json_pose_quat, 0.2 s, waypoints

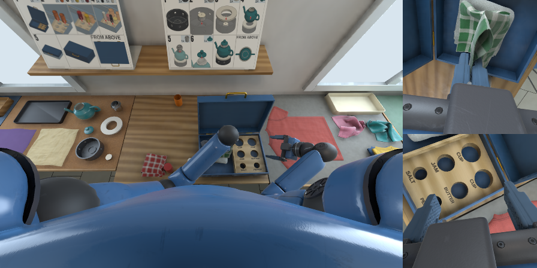R 375 -360 194, 41 48 -78, 91 -26 31, 93. L 386 -98 200, 25 0 -97, -97 0 -25, 6. Base. Head 0 63. Camera 93 0 893, 45 0 -89, 0 -100 0
{"right": {"position": [0.375, -0.360, 0.194], "rotation": [0.059, -0.723, -0.604, -0.330], "gripper": 0.093}, "left": {"position": [0.386, -0.098, 0.200], "rotation": [0.089, -0.702, 0.701, -0.087], "gripper": 0.006}, "base": [0.000, 0.000, 0.000], "head": [0.002, 1.099]}

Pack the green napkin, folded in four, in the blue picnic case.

{"right": {"rotation": [0.062, -0.726, -0.601, -0.329]}, "left": {"position": [0.370, -0.097, 0.183], "rotation": [0.067, -0.704, 0.704, -0.064]}, "base": [0.000, -0.001, 0.000]}
